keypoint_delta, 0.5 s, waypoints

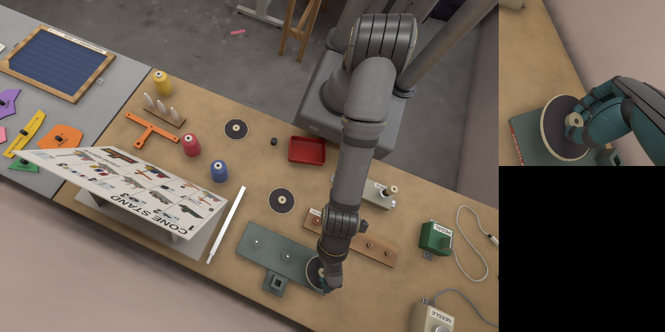R 226 683 -27, 0 100 0, 7 0 -100, 18, tips 12 25 104, 17 55 105, 3 55 105. Base. Camera 761, 5 93 36, 100 -5 0

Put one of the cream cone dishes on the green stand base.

R501505501500500486498500515t501505499i500496499m500499500 B500500500
